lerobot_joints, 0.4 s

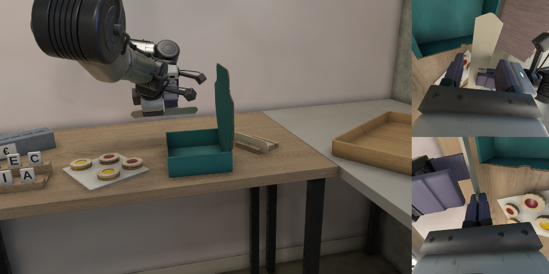R joints -26 22 -55 108 10 -33 63, 83 36 948, 19 68 -71, -18 -68 -71, 2. L joints -32 1 -12 110 39 -84 -11, 138 48 957, -18 -68 -71, -19 -68 71, 56. Torso joints 652. Base. Camera -139 -894 1181, 35 88 -32, 92 -39 -4
{"right_j1.pos": -25.8, "right_j2.pos": 21.9, "right_j3.pos": -55.0, "right_j4.pos": 107.8, "right_j5.pos": 9.6, "right_j6.pos": -33.3, "right_j7.pos": 62.7, "right_grip.pos": 2, "left_j1.pos": -32.4, "left_j2.pos": 0.9, "left_j3.pos": -12.1, "left_j4.pos": 110.0, "left_j5.pos": 39.3, "left_j6.pos": -83.7, "left_j7.pos": -10.8, "left_grip.pos": 60, "t1.pos": 651.9, "forward.pos": 0.0, "left.pos": 0.0, "turn_left.pos": 0.0}

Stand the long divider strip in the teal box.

{"right_j1.pos": -25.9, "right_j2.pos": 21.9, "right_j3.pos": -55.0, "right_j4.pos": 107.7, "right_j5.pos": 9.6, "right_j6.pos": -33.3, "right_j7.pos": 62.8, "right_grip.pos": 0, "left_j1.pos": -33.1, "left_j2.pos": 9.3, "left_j3.pos": -11.6, "left_j4.pos": 117.8, "left_j5.pos": 37.7, "left_j6.pos": -85.6, "left_j7.pos": -15.4, "left_grip.pos": 28, "t1.pos": 652.0, "forward.pos": -0.1, "left.pos": 0.0, "turn_left.pos": 0.0}
